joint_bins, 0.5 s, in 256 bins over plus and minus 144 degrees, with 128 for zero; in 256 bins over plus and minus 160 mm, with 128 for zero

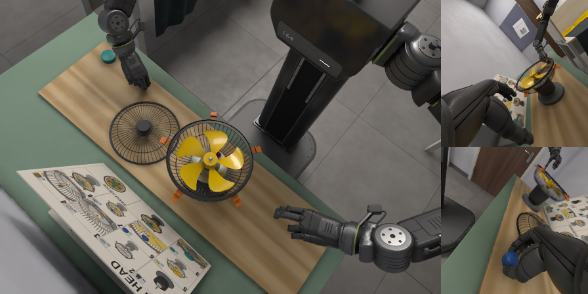R joints 51 83 -83 99 123 -46 -83, 382 -364 23, 0 0 -100, 27 96 0, 22, tips 13 20 104, 19 55 105, 5 55 105, -9 36 47, -18 35 42. L joints 90 79 -100 108 142 -42 -69, 468 235 212, 14 -36 -92, -32 86 -39, 70, tips 13 2 105, 20 -80 105, 5 -80 106, -8 -34 55, -18 -33 50. Torso joints 732. Base. Camera 721 147 947, -34 -18 -92, -66 74 10

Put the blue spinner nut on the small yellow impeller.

131 130 131 133 125 123 133 23 128 128 128 128 128 128 128 128 128 128 128 128 128 128 128 128 128 128 128 128 128 128 220 128 128 128 128 128 128 128 128 128 128 128 128 128 128 128 128 128 128 128
